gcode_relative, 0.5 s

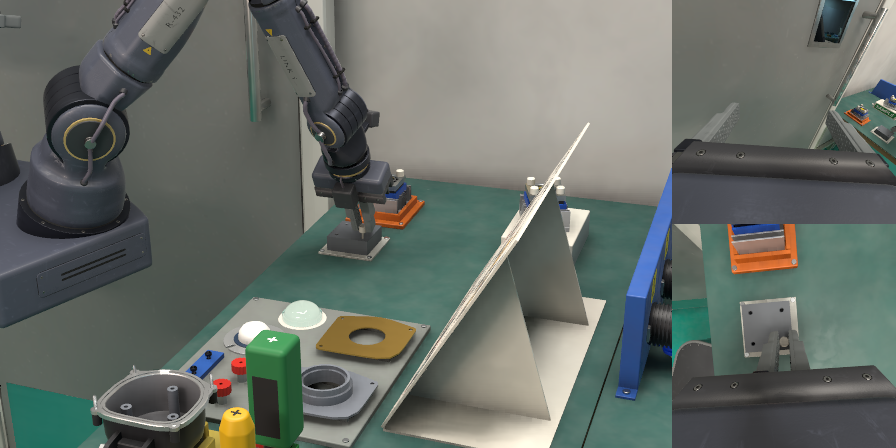R 419 -395 855, 41 15 -90, 34 -94 0, 12. L 252 287 1118, 94 -29 -19, -27 -96 9, 110. Base. Camera -811 -1453 1532, 68 62 -39, 66 -75 -2

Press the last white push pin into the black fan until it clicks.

T1 G91 G1 X9.3 Y3.1 Z43.5 A0.0 B0.0 C0.0 S0.0
T2 G91 G1 X0.0 Y-0.1 Z0.0
